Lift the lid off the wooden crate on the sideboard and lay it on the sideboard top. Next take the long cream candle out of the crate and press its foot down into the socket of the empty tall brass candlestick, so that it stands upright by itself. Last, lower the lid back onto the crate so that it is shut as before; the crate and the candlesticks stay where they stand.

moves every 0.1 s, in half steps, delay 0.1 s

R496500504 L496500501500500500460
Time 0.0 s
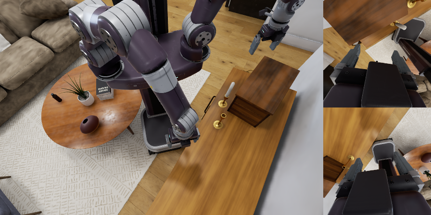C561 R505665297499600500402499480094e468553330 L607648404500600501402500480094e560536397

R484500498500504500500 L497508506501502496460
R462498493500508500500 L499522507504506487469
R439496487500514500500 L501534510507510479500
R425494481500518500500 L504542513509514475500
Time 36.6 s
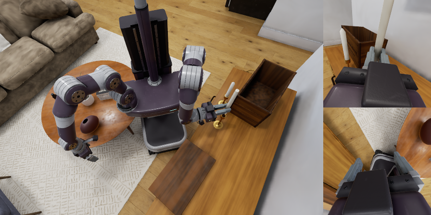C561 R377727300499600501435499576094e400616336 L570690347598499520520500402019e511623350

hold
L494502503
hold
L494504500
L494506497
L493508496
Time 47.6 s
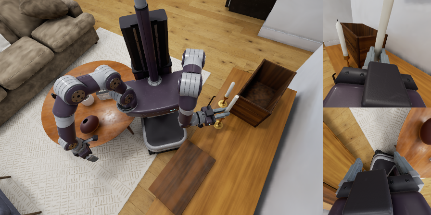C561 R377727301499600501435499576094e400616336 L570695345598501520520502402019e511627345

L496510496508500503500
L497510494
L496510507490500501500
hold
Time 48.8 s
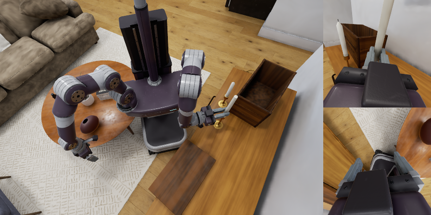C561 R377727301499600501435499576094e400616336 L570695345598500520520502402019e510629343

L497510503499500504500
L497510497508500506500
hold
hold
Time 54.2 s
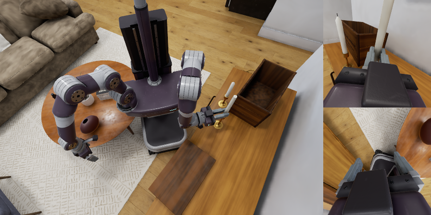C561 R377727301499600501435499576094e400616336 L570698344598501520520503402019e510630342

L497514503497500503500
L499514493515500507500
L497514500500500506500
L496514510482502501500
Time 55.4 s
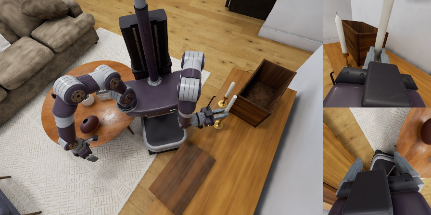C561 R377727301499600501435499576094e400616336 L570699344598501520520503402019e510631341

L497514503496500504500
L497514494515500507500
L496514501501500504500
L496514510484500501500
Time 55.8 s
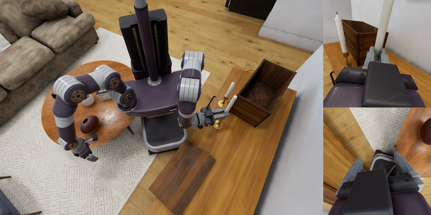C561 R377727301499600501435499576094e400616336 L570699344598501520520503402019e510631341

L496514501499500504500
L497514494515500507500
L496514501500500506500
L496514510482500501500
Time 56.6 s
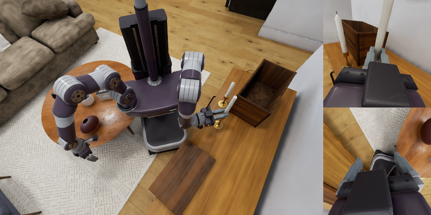C561 R377727301499600501435499576094e400616336 L570700344598501520520503402019e510631340

L496514507489500503500
L497512500506500506500
L497512497507500507500
hold
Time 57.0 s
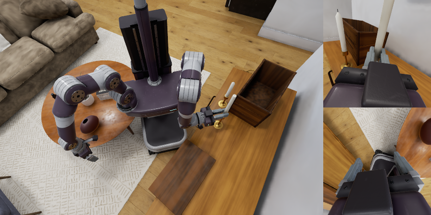C561 R377727301499600501435499576094e400616336 L570700345598501520520499402019e510632340

L496512501
hold
L496512501501500504500
L496514499508500506500
L497514497511500506500
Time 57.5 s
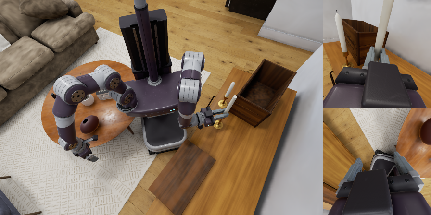C561 R377727301499600501435499576094e400616336 L570700345598501520520501402019e510632340

L496514504494500503500
L496514510479500501500
L497514503496500504500
L497514494517500509500
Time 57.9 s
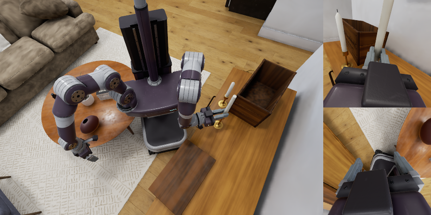C561 R377727301499600501435499576094e400616336 L570700345598501520520497402019e510632340

L496514501503500506500
L496512510483502500500
L496514501497500503500
L497514494515500507500
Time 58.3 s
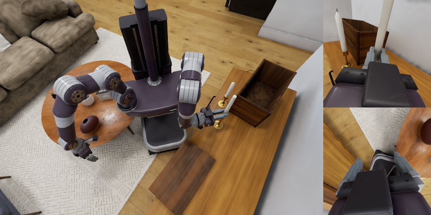C561 R377727301499600501435499576094e400616336 L570700345598501520520498402019e510632340

L496512501500500506500
L496512510483500503500
L496514501497500503500
L497514494515500507500
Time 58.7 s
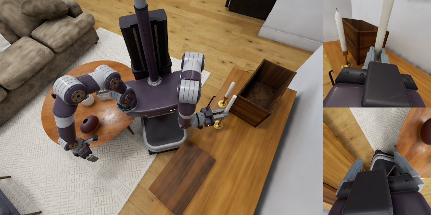C561 R377727301499600501435499576094e400616336 L570701345598501520520497402019e510632340

L496514501501500504500
L496514510484500501500
L496514501497500506500
L497514494515500507500
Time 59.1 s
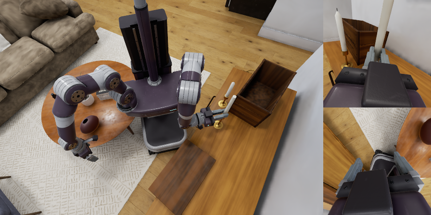C561 R377727301499600501435499576094e400616336 L570701345598501520520498402019e510633339

L496512501501500504500
L496512510483500503500
L496514501497500506500
L497514494515500507500
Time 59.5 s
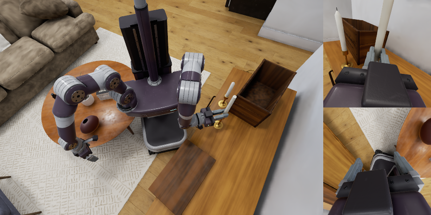C561 R377727301499600501435499576094e400616336 L570701345598501520520498402019e510633339

L496512501501500504500
L496512510483502500500
L496514501497502503500
L497514494515500507500
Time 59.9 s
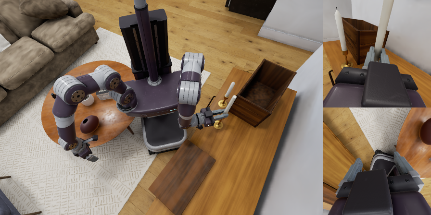C561 R377727301499600501435499576094e400616336 L570701345598501520520498402019e510634339

L496514501503500506500
L496514510483500503500
L496514504489500503500
L496514499503500506500
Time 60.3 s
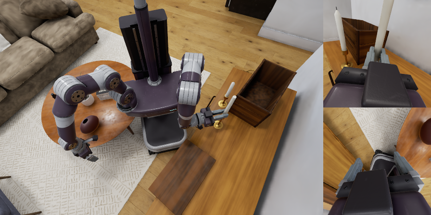C561 R377727301499600501435499576094e400616336 L570702345598501520520497402019e510634339

L497514500506500506500
L497512500503500506500
hold
L496512501
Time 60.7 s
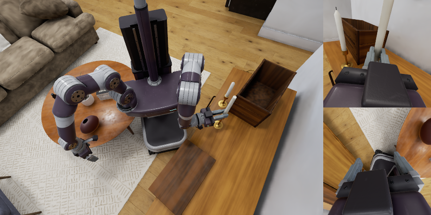C561 R377727301499600501435499576094e400616336 L570702345598501520520500402019e510634339

hold
L496508501
L496504501
hold
hold
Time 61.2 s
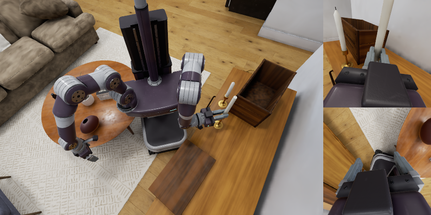C561 R377727301499600501435499576094e400616336 L570702345598502520520501402019e510633339

hold
L497500503500500500500
hold
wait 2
L494500503500500500523
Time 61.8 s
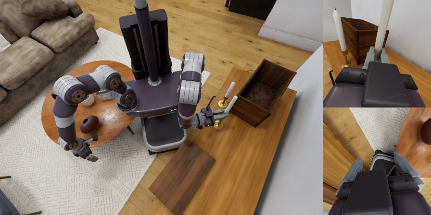C561 R377727301499600501435499576094e400616336 L570702345598502520520501402019e510633339

hold
L496502501
hold
hold
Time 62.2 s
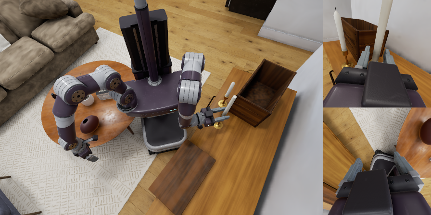C561 R377727301499600501435499576094e400616336 L570701345598502520520501402042e510632339

hold
hold
L480504500
L462506495499500501500
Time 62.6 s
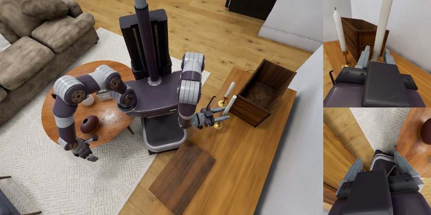C561 R377727301499600501435499576094e400616336 L570701345598502520520501402042e510632339

L452504491501500501500
L448504487506502500500
L445510481513506499500
L444516471521508496500
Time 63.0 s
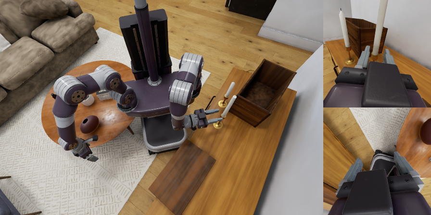C561 R377727301499600501435499576094e400616336 L558703341598502517517506402042e499634340

L441518466528512495500
L438520463533514496500
L437522464534514495500
L435524463534514495500
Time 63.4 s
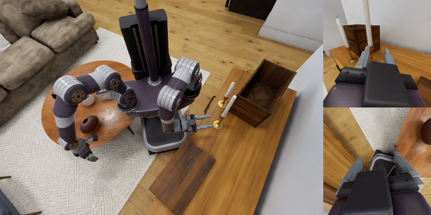C561 R377727301499600501435499576094e400616336 L547706334600496508509525404042e490640338

L435524463533514496500
L435524463533514496500
L434524461534516495500
L432524463534516495500
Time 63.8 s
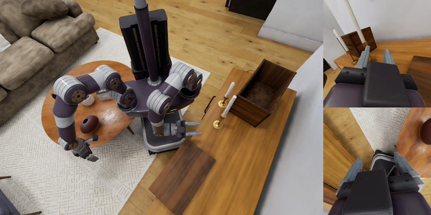C561 R377727301499600501435499576094e400616336 L533711326600492496500549413042e479648338

L432526463534514495500
L434526461534516495500
L434526461533516496500
L432528463534516495500
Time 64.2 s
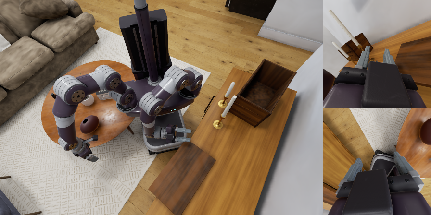C561 R377727301499600501435499576094e400616336 L518716317598492482493570429042e470655341

L432528463533516493500
L435530463533516493500
L437530461533516493500
L439530461533516493500
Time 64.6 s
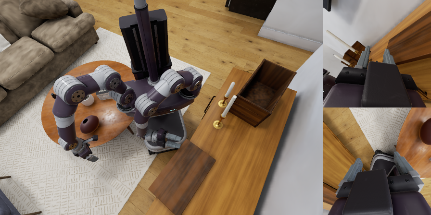C561 R377727301499600501435499576094e400616336 L502723308594494468489587453042e462663343

L442532461533518493500
L447536463531520492500
L454538461530520490500
L461538460530520490500
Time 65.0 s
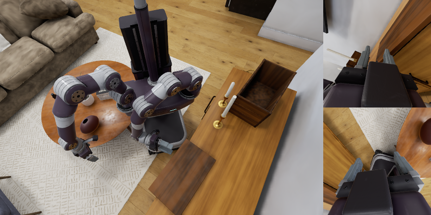C561 R377727301499600501435499576094e400616336 L492729300590497456490596473042e459668344

L469540463527520487500
L476540467526522486500
L482534473520520489500
L487526479514516492500
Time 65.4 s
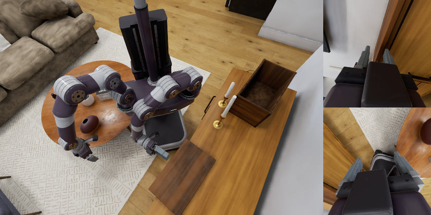C561 R377727301499600501435499576094e400616336 L487737292582499443497600494042e458675344

L492518486509510494500
hold
hold
hold
hold
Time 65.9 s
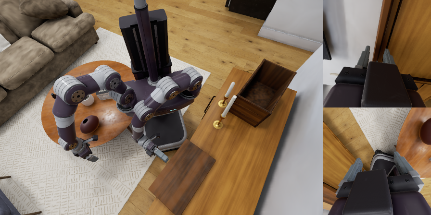C561 R377727301499600501435499576094e400616336 L486740290578500438500600499042e458678344

hold
L499502501
L500502500
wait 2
L506502494
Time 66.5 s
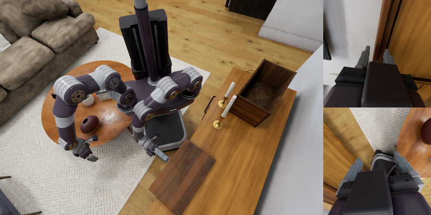C561 R377727301499600501435499576094e400616336 L486740290578500438500600499042e458678344

L513502487
L516502485
L516502485
L517502486
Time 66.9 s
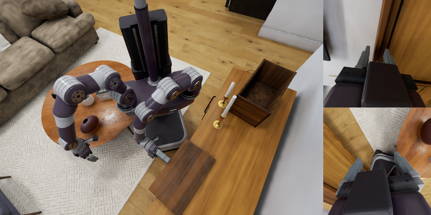C561 R377727301499600501435499576094e400616336 L490740287578500438500600499042e460678341

L514502489
L507502493
hold
hold
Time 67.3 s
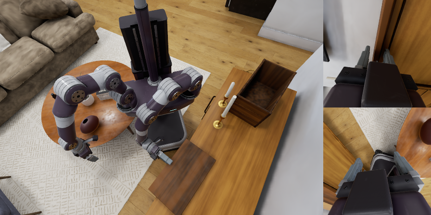C561 R377727301499600501435499576094e400616336 L492740285578500438500600499042e462677339

hold
L499502501500500500460
L499502501500500500460
L497500500500500500460
L497502500500500500486
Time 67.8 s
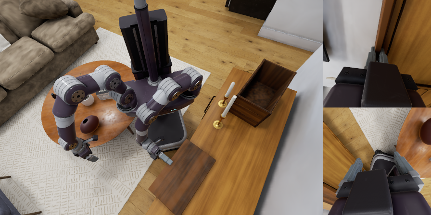C561 R377727301499600501435499576094e400616336 L492740285578500438500600500014e462677339

hold
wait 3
L497500500
R497496503 L497496500
R497490503e516482496 L497488500e513484490
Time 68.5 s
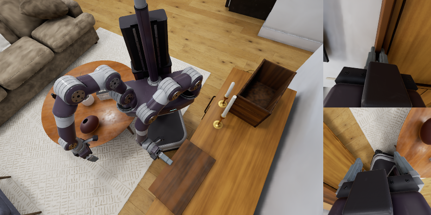C561 R377727301499600501435499576094e400616336 L492740285578501438499600500014e462676339

R497484500e513474493 L497478503e513476490
R497478500e514468492 L497474503e511472489
R497472503e514464494 L499468501e510466487
R497466503e514458494 L499462501e511460486
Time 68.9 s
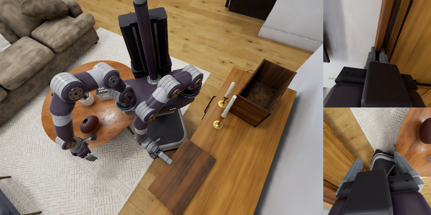C561 R377722301499600501435499576094e400612336 L492735285578501438499600500014e462673339

R497460503e516454496 L499456501e513456487
R496454501e517452497 L497452500497500494500e513450487
R496456501e517454497 L497452500e511452486
R497460500e517454494 L497456503e513452487
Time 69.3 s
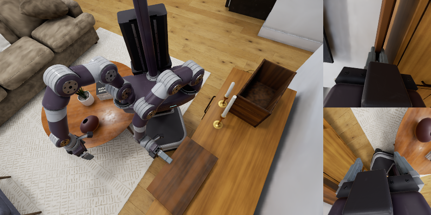C561 R377710301499600501435499576094e401600337 L492723285578500438500600500014e462661339

R499466501e514456492 L497462503e513456487
R497464503e514454492 L497460500e513454487
R497462503e516454493 L497458500e514454486
R496462501e516454493 L499458501e513452487
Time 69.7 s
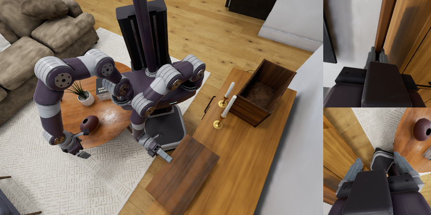C561 R377703301499600501435499576094e401593337 L492715285578500438500600500014e461654339

R496462501e516454493 L497458503e513452487
R497460503e516454493 L497458503e516452487
R497460503e517452494 L497456500e516452487
R497464503e516456493 L497460500e514454486
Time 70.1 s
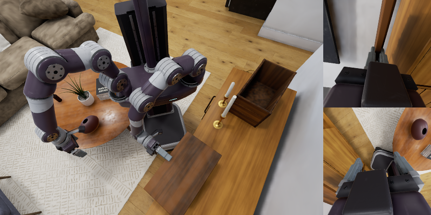C561 R377693301499600501435499576094e401584337 L492706285578500438500600500014e461644340

R497466500e514458492 L497464503e514458486
R497466500e516458490 L497464503e514458486
R496462501e517454494 L497458500e514452486
R497462503e517456494 L497458500e516452485
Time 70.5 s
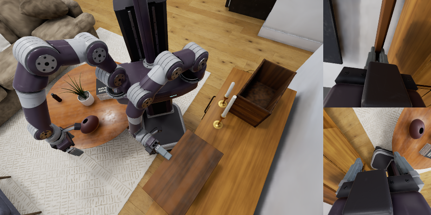C561 R377684300499600501435499576094e401575337 L492697285578500438500600500014e461636340

R497466503e514458492 L497464503e516458485
R497464503e516456493 L497462503e514456486
R496464501e516456493 L497460500e516454485
R496464501e517456492 L497460500e516454485
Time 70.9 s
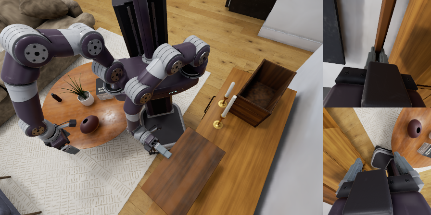C561 R377674301499600501435499576094e401564337 L492687285578500438500600500014e461624340

R496464501e517458492 L497462503e516456485
R497464503e517458492 L497462503e516456485
R497466503e517458492 L496462501e516456485
R496466501e517458492 L496462501e516456485
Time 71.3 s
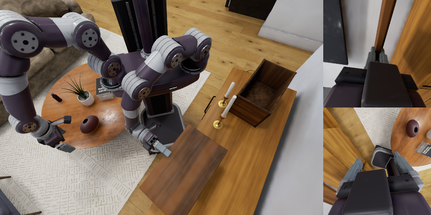C561 R377667301499600501435499576094e401558337 L492680285578500438500600500014e461618340

R496466501e517458492 L497462500e517456483
R496466501e517458492 L499462501e517456483
R497466503e517458492 L497464503e517458483
R497468503e516460490 L496464501e516460485
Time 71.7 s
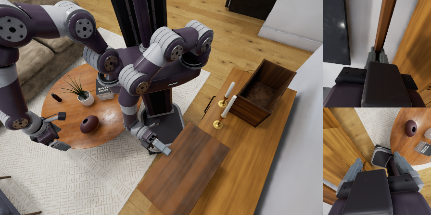C561 R377659300499600501435499576094e400549337 L492671285578500438500600500014e461610340

R494466503e517460492 L496462501e517456483
R494466503e517460492 L496464501e517458483
R496466501e517458492 L496462501e517456483
R497466503e518458490 L497462503e517456483
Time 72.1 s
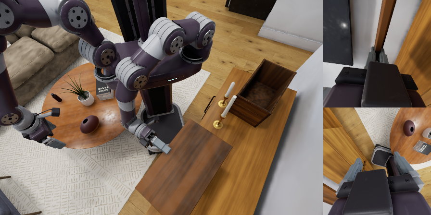C561 R377649300499600501435499576094e400539337 L492662285578500438500600500014e461599340

R497466503e518460490 L497464503e517458483
R496468501e518460490 L496466501e519460482
R496468501e518460490 L497464500e519458482
R496468501e518460490 L497464500e519458482
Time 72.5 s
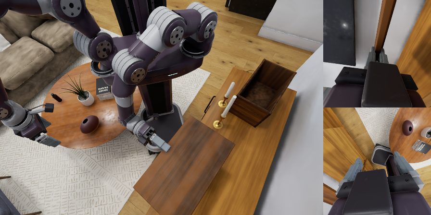C561 R377642300499600501435499576094e400533337 L492655285578500438500600500014e461593340

R497468503e518460490 L497464503e519458482
R496466504e518460490 L497464503e517458483
R494468503e518460490 L496464501e519458482
R496470501e517462489 L496466501e519460482
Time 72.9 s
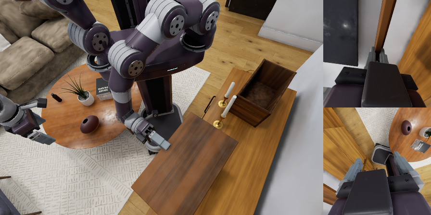C561 R377633301499600501435499576094e400523337 L492646285578500438500600500014e461583340

R496474501e516464487 L496470501e519464482
R496480501e514466486 L496476501e519470482
R496486504e516476487 L496484501e519478482
R496492504e518484490 L496490501e517484480
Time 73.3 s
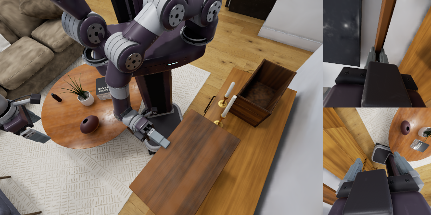C561 R377628300499600501435499576094e400518337 L492641285578500438500600500014e461579340

Le517490480
hold
hold
L499498501
L513500502497506497500
